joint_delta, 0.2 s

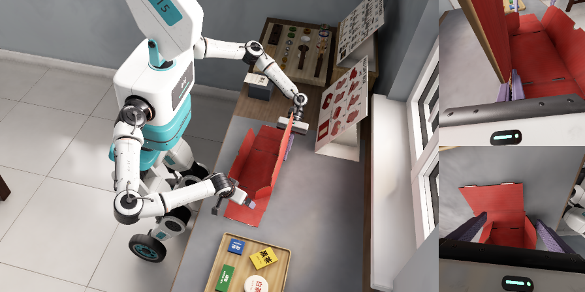R joints 63 67 -76 113 -87 58 -35, 430 -197 36, 13 48 -87, -96 27 1, 128. L joints 76 34 -101 60 -30 57 -95, 555 76 21, -3 -81 -58, -100 3 1, 3. Torso joints 293. Base. Camera 629 -1070 1298, -20 65 -74, 95 32 2

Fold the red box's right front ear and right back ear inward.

R510446506423521523447500 L494496499494498498495497 B500500500
